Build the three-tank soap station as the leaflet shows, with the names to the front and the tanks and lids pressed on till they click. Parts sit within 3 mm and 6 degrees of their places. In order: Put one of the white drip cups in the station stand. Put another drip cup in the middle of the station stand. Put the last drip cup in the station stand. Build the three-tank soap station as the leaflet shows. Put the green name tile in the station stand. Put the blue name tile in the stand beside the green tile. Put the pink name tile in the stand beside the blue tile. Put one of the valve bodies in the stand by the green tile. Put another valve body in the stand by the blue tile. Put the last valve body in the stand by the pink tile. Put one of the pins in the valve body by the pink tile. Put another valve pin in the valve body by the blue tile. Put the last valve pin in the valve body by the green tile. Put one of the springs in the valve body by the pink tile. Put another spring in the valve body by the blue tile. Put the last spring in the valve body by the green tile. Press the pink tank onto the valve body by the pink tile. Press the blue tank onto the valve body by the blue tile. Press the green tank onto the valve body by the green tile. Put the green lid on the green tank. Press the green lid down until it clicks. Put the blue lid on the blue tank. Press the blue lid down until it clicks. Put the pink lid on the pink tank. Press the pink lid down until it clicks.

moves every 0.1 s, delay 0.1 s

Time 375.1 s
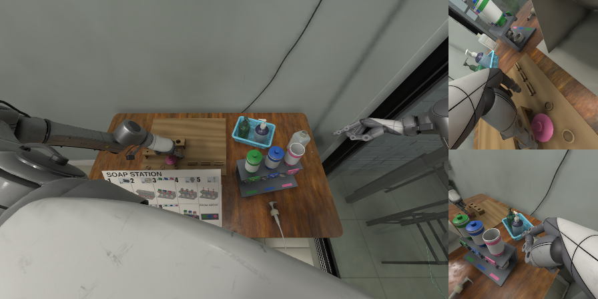C558 R614635339452582469458510590000t527585603i530614634m505543570r489540563e634598247 L435687358494598519400493502069t509505634i517388634m506453579r490457571e370573311 E522558

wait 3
L500500499t501495501i500506501
L499501500501500500500t501491501i500509501
L499501500t502489501i500511501
L498501499t502490500i500510500
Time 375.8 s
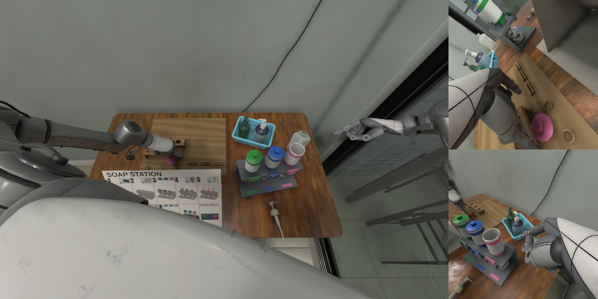C558 R614635339452582469458510590000t527585603i530614634m505543570r489540563e634598247 L435687358494598519400493502065t509505634i516394635m506453580r490457571e370574311 E522558

L498502499501500500500t502491500i500511500
L498502500t502491500i500511500
L498502500501500500500t502490500i500511500
L498502500t502490500i500510500
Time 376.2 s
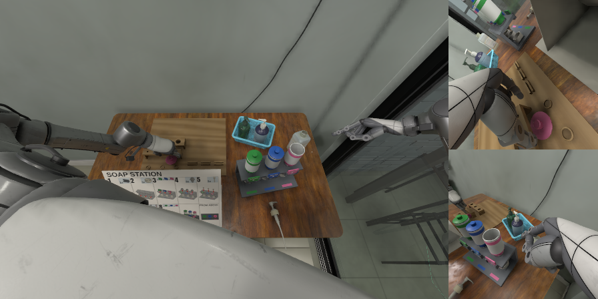C558 R614635339452582469458510590000t527585603i530614634m505543570r489540563e634598247 L434688358494598520400493502046t511493634i516408636m506453580r490457571e370575310 E522558

L498503500501500500500t502491500i500511500
L498503500t502491500i500511500
L498502499501500500500t501492500i500506500
L499502500t501493500i500506500
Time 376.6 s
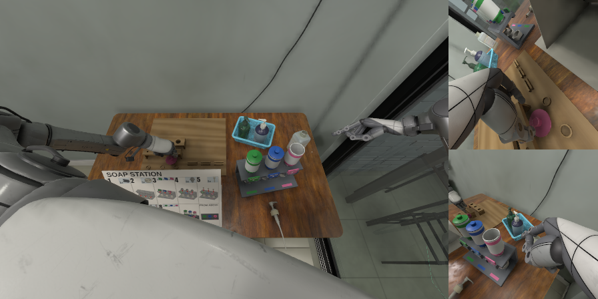C558 R614635339452582469458510590000t527585603i530614634m505543570r489540563e634598247 L433690359494598521400493501028t513481634i516421636m506453580r490457571e370577309 E522558

L499502500i500502500
L498501500501499500500t500493498i501513497m500500499r500499499
L498501499t500500499i500502500m500500501r500500501
L499501499t500498500i499500500m500500501
